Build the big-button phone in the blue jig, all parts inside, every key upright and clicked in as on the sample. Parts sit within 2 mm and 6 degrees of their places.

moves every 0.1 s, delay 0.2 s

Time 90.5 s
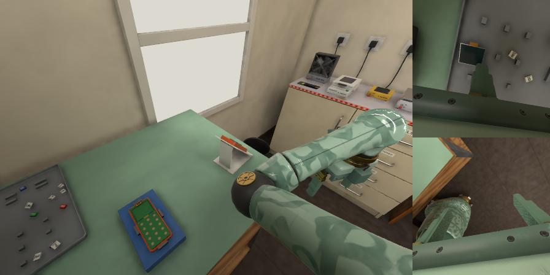C540 R587607320501600501597499523110e523579298 L380612267481596481427499568000e361548212

L504499492500500500527
L503503494
L501504498
L500503500
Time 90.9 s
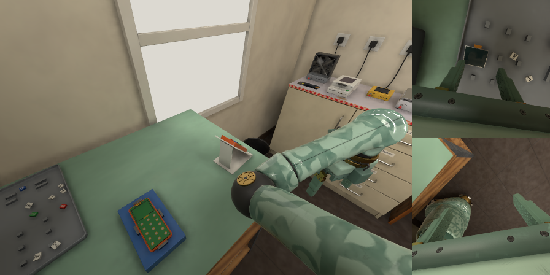C540 R587607320501600501597499523110e523579298 L381610265481596481427499568061e361547210

hold
hold
hold
L498500497500500500460
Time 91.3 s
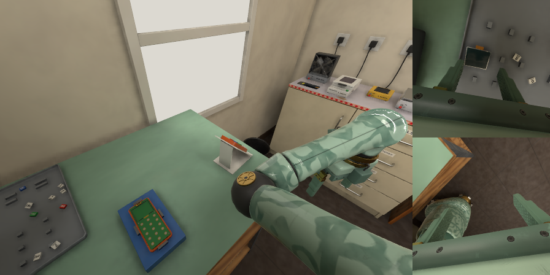C540 R587607320501600501597499523110e523579298 L382611265481596481427499568061e361547210

L496501496500500500460
L497504497500500500460
L499506498500500500475
L500505499
L500503500
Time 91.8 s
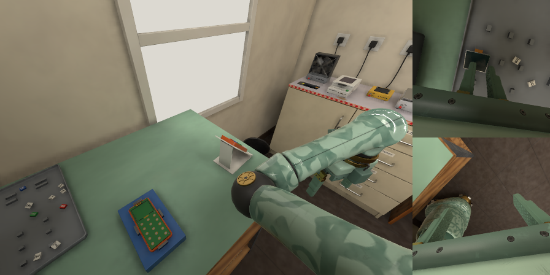C540 R587607320501600501597499523110e523579298 L380612264481596481427499568016e361547209

L500502500
hold
L501500501
L501500503
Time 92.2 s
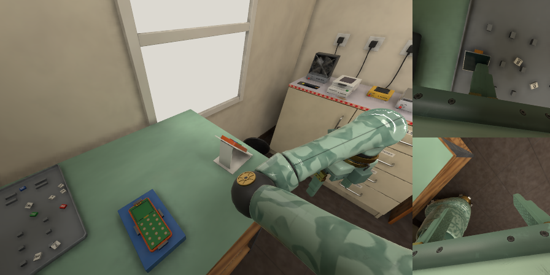C540 R587607320501600501597499523110e523579298 L380614264481596481427499568000e361547209

L500500504
L499499504
L499499503
L500499503
